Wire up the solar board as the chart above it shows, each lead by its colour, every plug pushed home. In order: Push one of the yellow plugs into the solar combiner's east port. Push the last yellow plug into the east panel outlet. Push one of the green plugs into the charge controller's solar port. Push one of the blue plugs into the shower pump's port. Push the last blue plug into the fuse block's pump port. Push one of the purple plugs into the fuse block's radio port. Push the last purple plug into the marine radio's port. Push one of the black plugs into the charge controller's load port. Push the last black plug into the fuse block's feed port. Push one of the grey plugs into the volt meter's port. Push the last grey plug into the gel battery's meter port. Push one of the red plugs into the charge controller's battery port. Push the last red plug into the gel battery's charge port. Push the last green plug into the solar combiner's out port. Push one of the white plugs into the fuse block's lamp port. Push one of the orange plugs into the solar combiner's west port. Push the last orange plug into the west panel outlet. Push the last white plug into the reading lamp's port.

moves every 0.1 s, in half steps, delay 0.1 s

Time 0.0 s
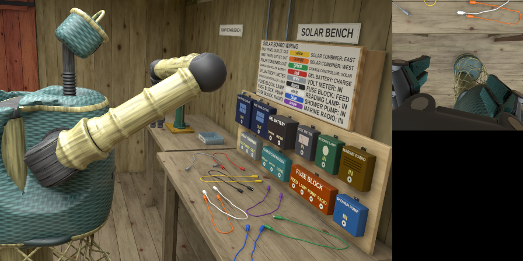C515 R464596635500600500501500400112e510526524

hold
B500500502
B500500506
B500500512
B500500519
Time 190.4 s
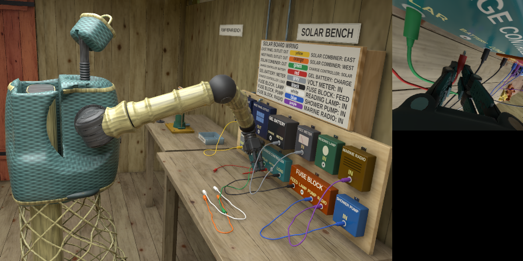C515 R586658685526584453526447419013e528551616

R498500501
hold
R500500502
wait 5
R510502509
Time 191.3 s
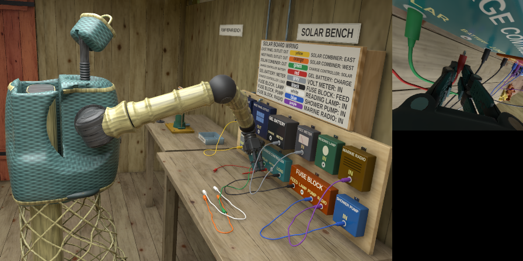C515 R586658685526584453525447419013e528551616

R518504517
R519504515
R515502508
R512500503
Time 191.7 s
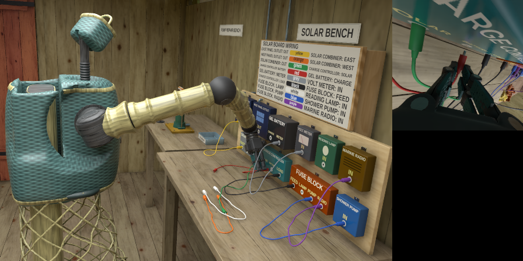C515 R589659688525584452525447419013e529553619

R510500502
R511500505
R513500505
R517498506
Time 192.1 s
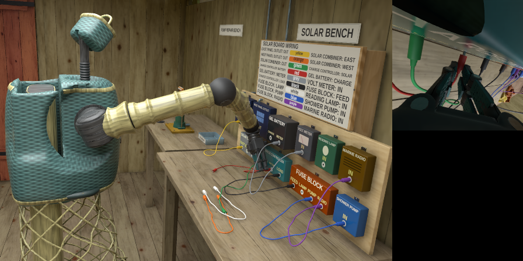C515 R591659688525584452525447419013e529554620

R517500506
hold
hold
R512500503
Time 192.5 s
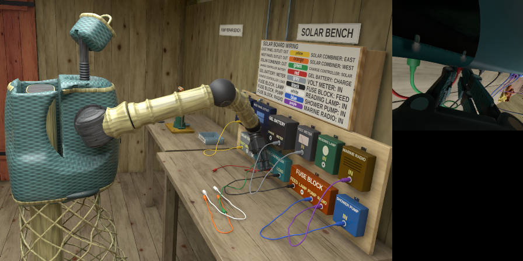C515 R593659689524584452525447419013e529556622

R513500505
hold
R513500505
R509500504
R504500501
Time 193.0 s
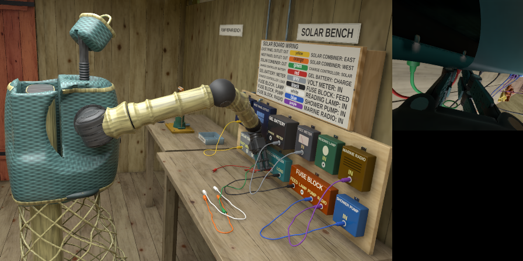C515 R593659689524584452525447419013e529556622

R500500502
R498500501
hold
hold
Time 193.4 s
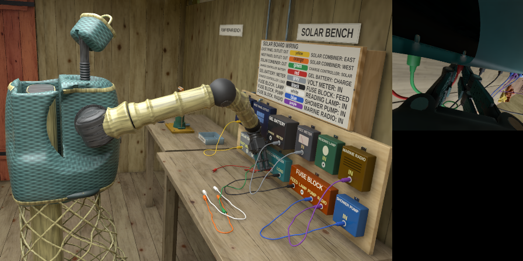C515 R593659689525584452525447419013e529555621

R498498501500498500540
hold
hold
hold
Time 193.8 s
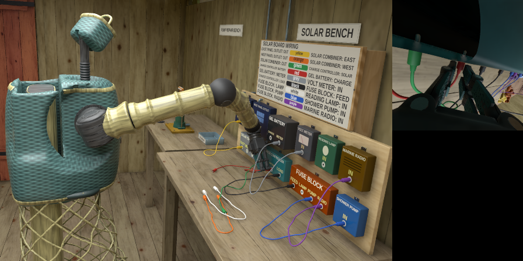C515 R593659689526584452526447419039e529555621

R500500498
hold
R482494498
R451486498
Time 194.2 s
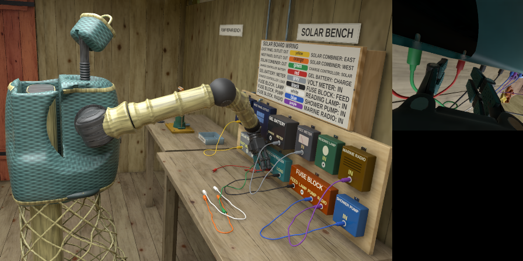C515 R593659689526584453526447419053e529555621

R432482499502508500500
R430484501504520501500
R433486506508538502500e493482494
R431488511514556503500e497490495
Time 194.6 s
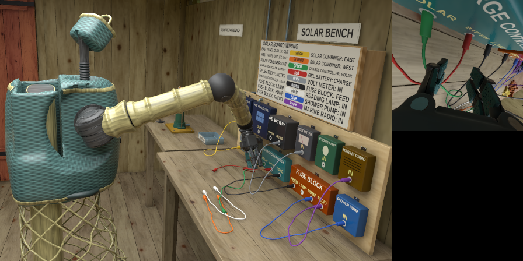C515 R580656689523585452520448417053e528549618

R429486521516568502500
R424484530519576499500
R428486542519582497500
R433488551518584494500
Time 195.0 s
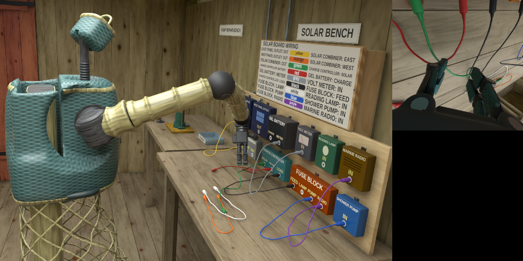C515 R562653694498591459469461413053e527547615

R439494561517584490500
R446496569516582487500
R451500572514582487500e489478520
R456504576512584485500e484472531
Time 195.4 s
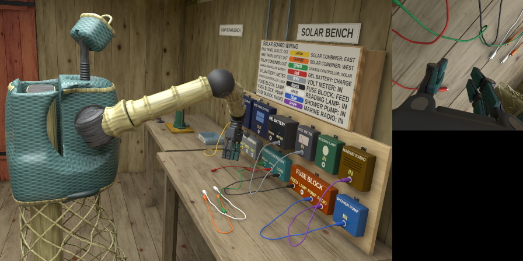C515 R551651706486596474425473440053e526545616

R461514575509582482500e481472543
R462526571505582481500e476472554
R468538560503580480500e474476563
R476550546501572482500e475482566
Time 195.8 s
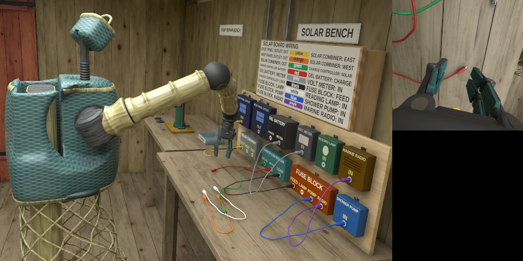C515 R541655722488599488401487496053e522539627

R485552527500560485500e479490559
R493546513499544489500
R499532506500526494500
hold
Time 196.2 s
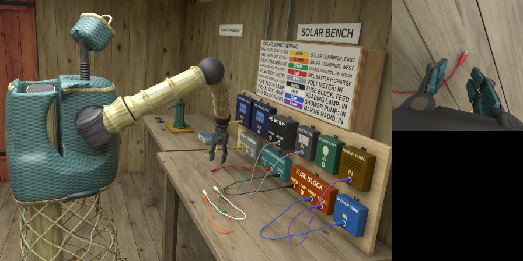C515 R538665728495599491409499541053e517536639

R500502500500502500500
hold
hold
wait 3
R500514494500516500469
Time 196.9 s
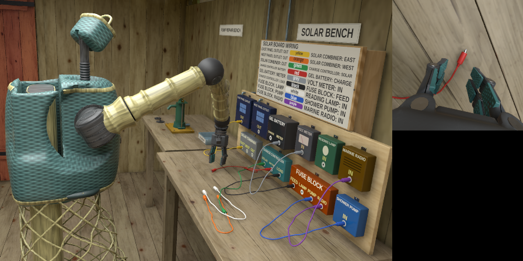C515 R538667729495599491411500546053e517537640

R499528489500528500500
R498534493500522500500
R499534498500512500500
R498526500
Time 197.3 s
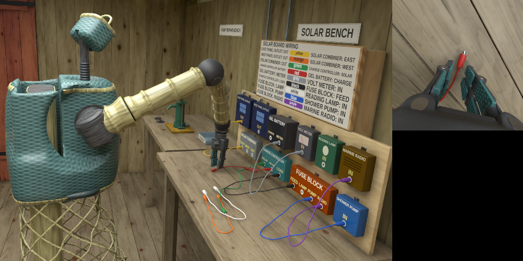C515 R538672727494599492418500558022e517538641

R500514502
hold
R500504500
hold
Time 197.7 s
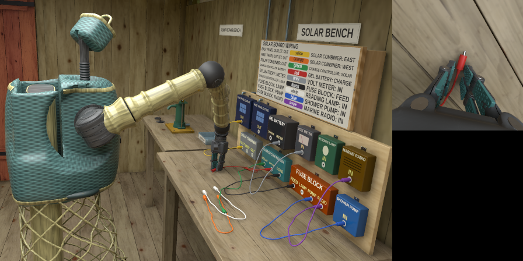C515 R538676727494600492420500559022e518540643

hold
R500502500500500500490
R500502500500500500490
R500502500500500500480
hold
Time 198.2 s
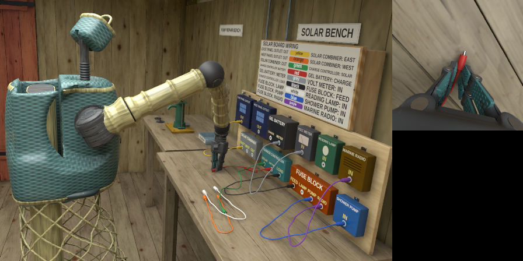C515 R538676727494600492420500560014e518540642

hold
hold
R498488500500498500500
R498464500500494500500
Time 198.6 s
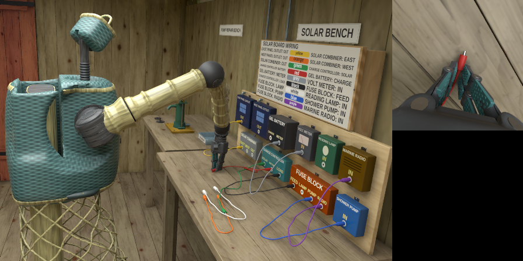C515 R538676727494600492420500559013e518539642

R497438495500482500500e488464481
R494422490498462500500
R490412481498448500500
R485410471500442502500
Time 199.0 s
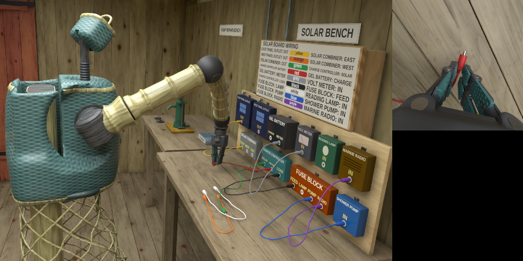C515 R537664726496600491411500546013e516533638

R480412458500440502500
R474420448498440501500e488456427
R468432438498440501500e487458422
R464442431498438501500
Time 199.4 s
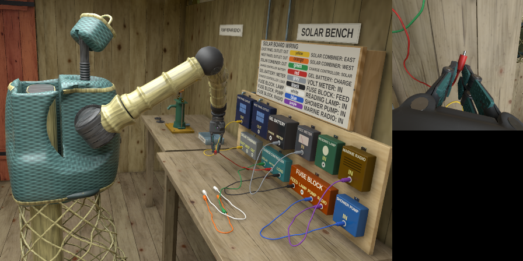C515 R533645717500600490400500502013e513523622

R466448421498438500500
R470454416498440500500
R482458415498440501500
R501458416498440501500
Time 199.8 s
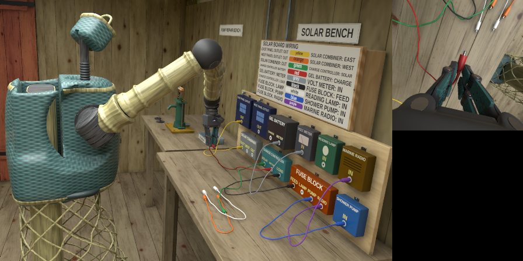C515 R525631698506599491413501451013e510516595

R528460421498440501500
R554466431500440502500
R575476447498440501500
R590482463498438500500
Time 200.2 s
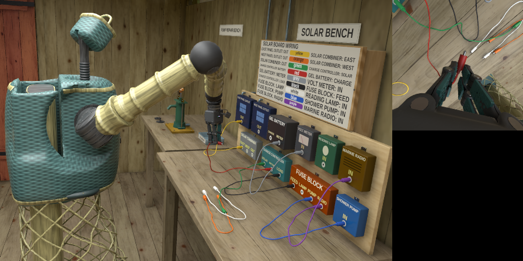C515 R531624683508600494439500421013e510520577

R595484476498440500500
R597484483499440498500
R598486490500440498500
R599486498500440498500
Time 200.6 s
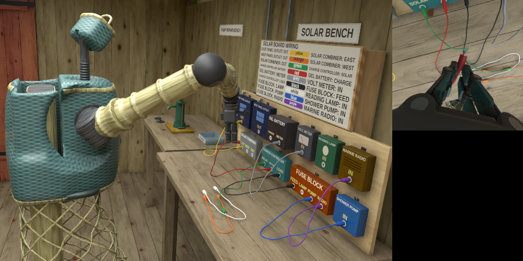C515 R554619676510599498488499401013e514532566

R593488507500444498500
R581490512500452498500
R566492515500466498500
R552492515
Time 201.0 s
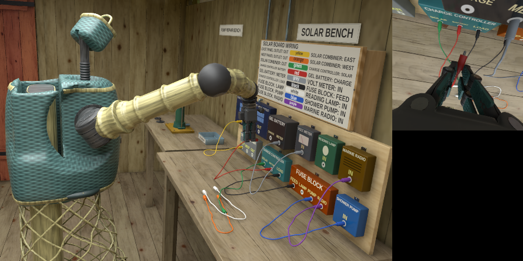C515 R572617677509600502524500403013e518537568

R534496513
R515496508
hold
hold
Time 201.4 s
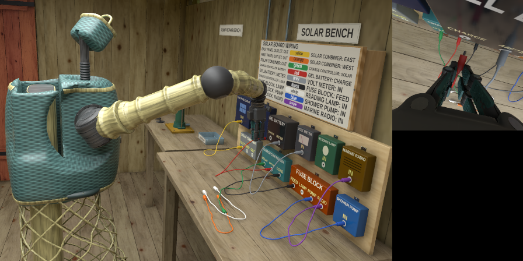C515 R580616679510599503530500404013e520539572

hold
hold
hold
hold
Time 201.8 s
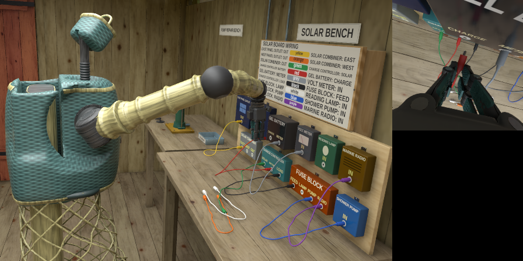C515 R580616679510599503530500404013e520539572

hold
hold
hold
R508500510
R517500521
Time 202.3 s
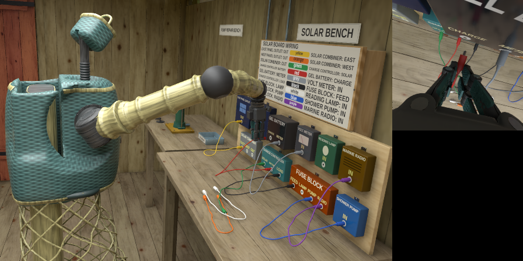C515 R580616680510599503529500404013e521539573

R518502519
R514500510
R512498503
R510498502
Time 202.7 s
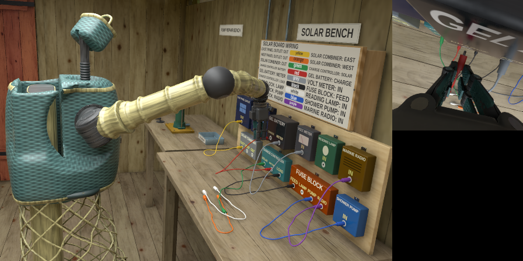C515 R584617683510599503529500404013e522540576

R511500505
R513498505
R516500504
R517500504
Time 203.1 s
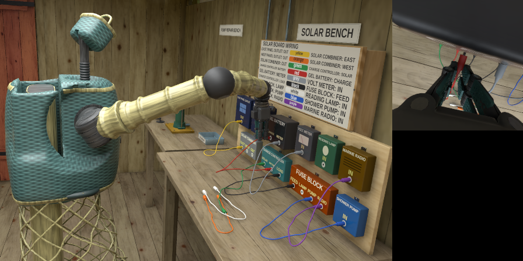C515 R586616683509600503529500404013e522540578

hold
hold
R510500502501500496500
R514500503
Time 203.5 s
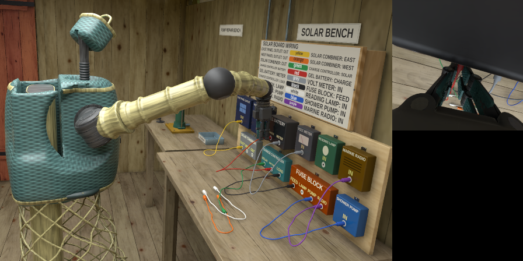C515 R587616684509600503530500405013e523541579

hold
R513500505501500496500
R508500502
R502500500
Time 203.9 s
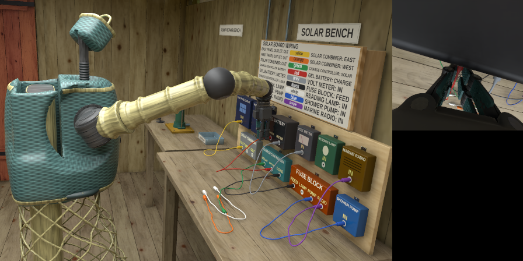C515 R587616684509600502530500405013e523541579

R500500500
R498500500
R498498501
hold
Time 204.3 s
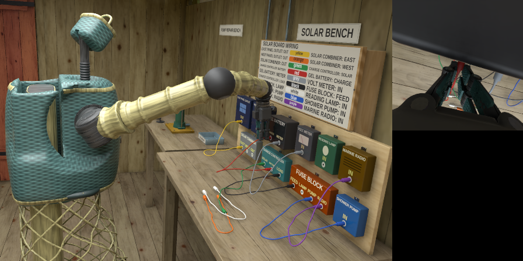C515 R587616684510599503530500405013e523541578

R498498500
hold
R498498501500500500540
hold
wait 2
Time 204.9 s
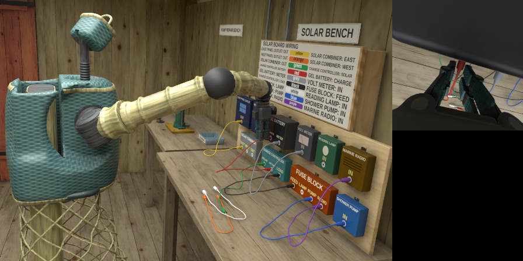C515 R587616684510599503530500405042e522541578

hold
hold
R494498499
R466492489
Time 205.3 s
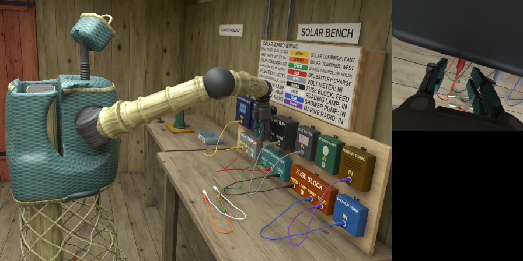C515 R587616684510599503530500405054e522540578

R435488479500502500500e477472461
R416488475500512500500e472468456
R407494475500522500500
R409508475500530502500
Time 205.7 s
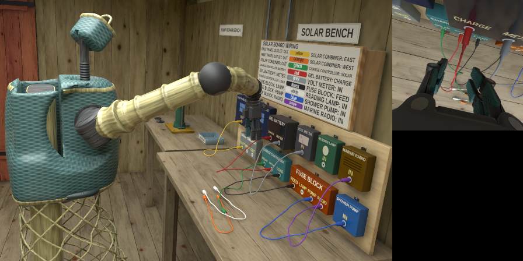C515 R570614678511599502521500402054e517534568

R414516474500536502500
R416522475500538502500
R416528475500538502500
R419532471500538502500
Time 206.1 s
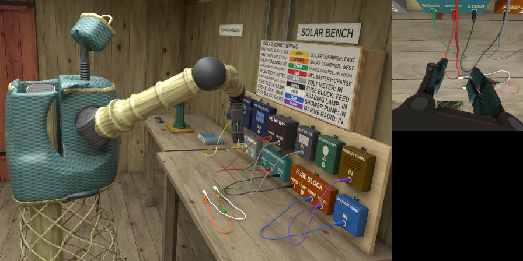C515 R551619672511599499493500400054e512530561

R424538464500538502500
R435542455500538502500
R448544446500538502500
R460546436500538502500
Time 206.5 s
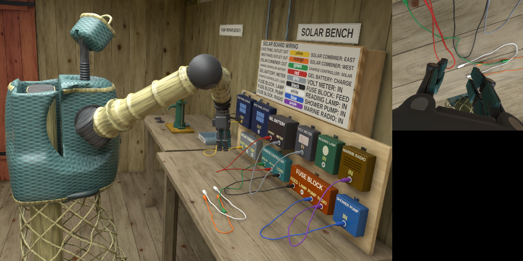C515 R538627664510599496468500405054e509529556

R471546429500538502500
R482544423500536502500
R493544422500536500500
R501544422500538500500
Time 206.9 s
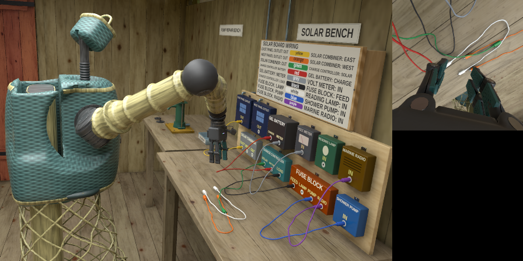C515 R532637648508599494442500418054e505532544

R507540421500538502500
R509540422500536502500
R509544422500536500500
R509548424498538500500
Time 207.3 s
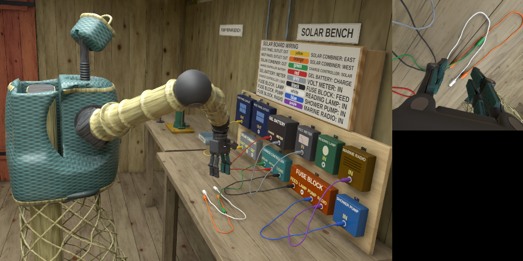C515 R534648628505600493419500441054e498542527

R510550428498538500500
R510554435498536500500
R508558442500534500500
R506556460500528500500
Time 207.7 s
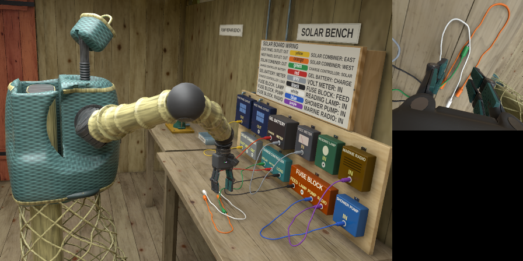C515 R536660613503600491406500466054e494551517

R503548478498520500500
R500526492498510500500
hold
R498498501
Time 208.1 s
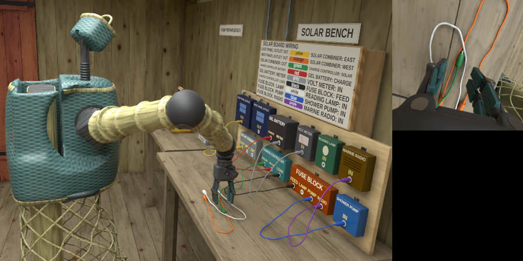C515 R537667610502600490403499475054e495553517

hold
hold
hold
hold
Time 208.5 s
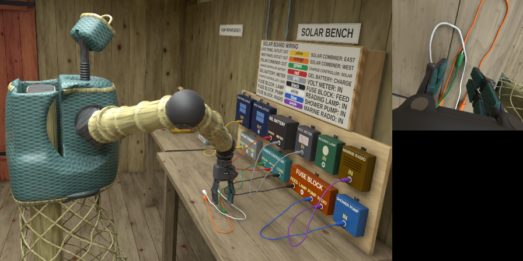C515 R537667610502600490403499475054e495553517

hold
hold
R502516500508502502469
R502532500516502504500
R500536498
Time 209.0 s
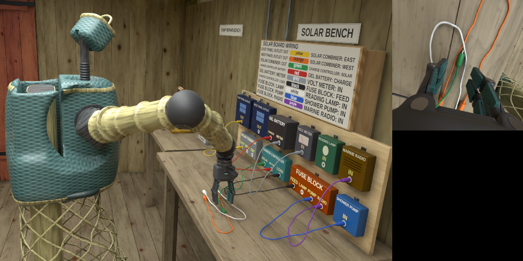C515 R537668610501600493403499476047e495554516

R500532500504500501500
R499520504
R497510503
hold
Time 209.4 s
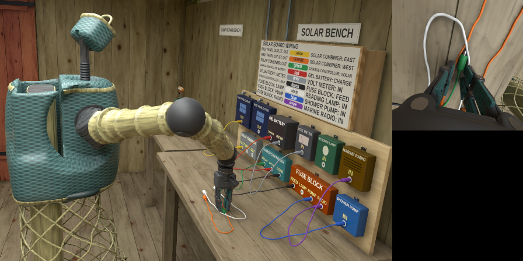C515 R537675610500600498403499476022e495558514

hold
hold
hold
hold
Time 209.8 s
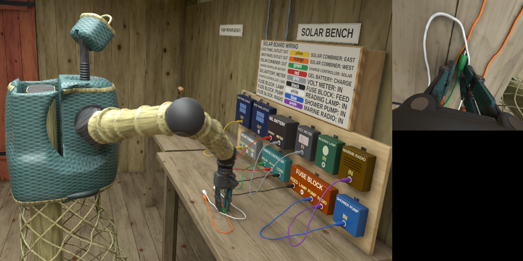C515 R537675610500600498403500476023e495558514

hold
hold
R500504502
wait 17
R498502500
hold
hold
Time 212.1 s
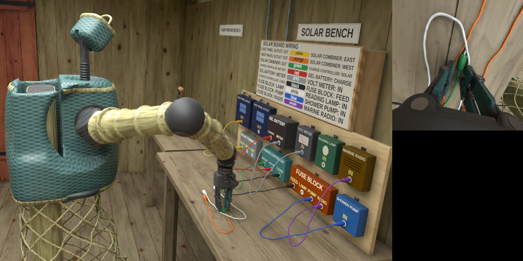C515 R537675610500600498403499476023e495559514

hold
R500500502
R498498500
hold
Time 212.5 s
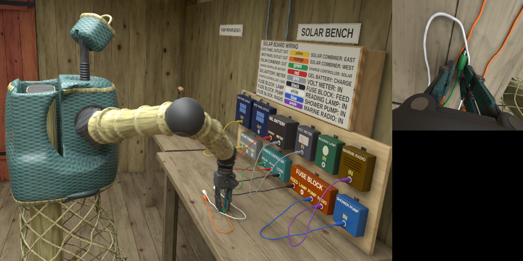C515 R537675610500600498403499476023e495558514

R500500502
hold
hold
hold
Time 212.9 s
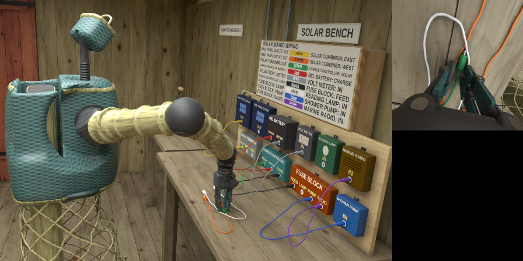C515 R537675610500600498403499476023e495558514

hold
hold
hold
hold
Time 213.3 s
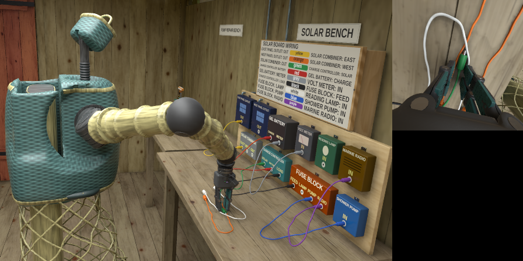C515 R537675610500600498403499476023e495558514

hold
hold
hold
R498500501500500500477
hold
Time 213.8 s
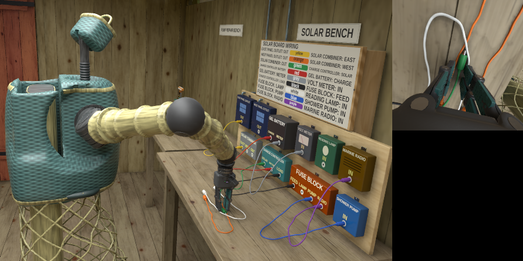C515 R537675610500600498403499476021e495558514

hold
R500498500
R500488500
R500470500
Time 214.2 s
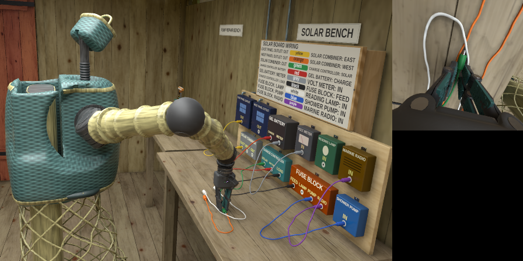C515 R537675610500600498403499476014e495558514

R500460502e485498486
R500460502
R500472502
R500486502
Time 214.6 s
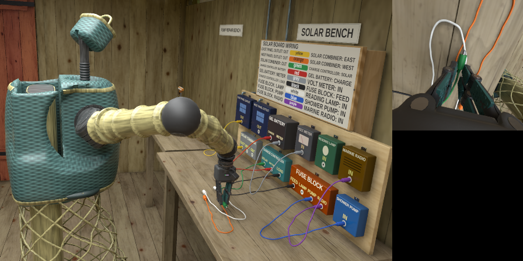C515 R537667610500600498403500476014e492558512

hold
hold
R500500500
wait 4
R497472503500498500500
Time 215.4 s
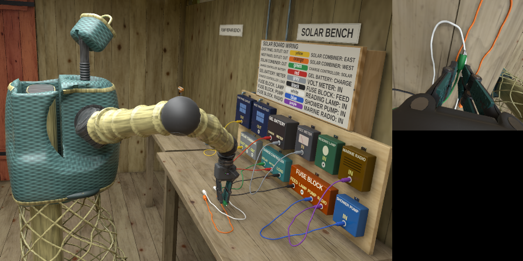C515 R537666610500600498403499476014e492557511

R493442511500494500500
R481424526498486500500
R469420542498478500500
R456430561500474500500
